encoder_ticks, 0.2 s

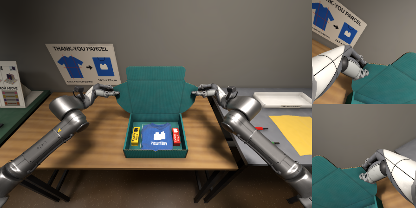R joints 19 45 -23 122 27 -41 103, 666 -192 1048, 36 86 -35, 92 -39 0, 0, tips 17 43 134, 24 58 135, 6 61 135, -12 62 132. L joints 19 47 -24 121 28 -39 104, 668 196 1047, 36 -87 -35, -92 -38 0, 0, tips 17 -42 134, 25 -56 135, 6 -59 136, -11 -61 132. Torso joints 739. Base. Head 0 42. Camera 139 0 1444, 74 0 -67, 0 -100 0
2262,2562,1788,3432,2354,1581,3222,0,17,43,134,24,58,135,6,61,135,-12,62,132,2269,2586,1774,3424,2361,1600,3237,0,17,-42,134,25,-56,135,6,-59,136,-11,-61,132,739,0,0,2048,2047,2525

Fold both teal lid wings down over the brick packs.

2248,2515,1797,3453,2281,1529,3252,0,18,48,132,24,56,134,6,61,135,-11,58,131,2250,2536,1786,3443,2283,1554,3265,0,17,-48,133,24,-53,134,6,-56,134,-11,-59,131,739,0,0,2048,2047,2526
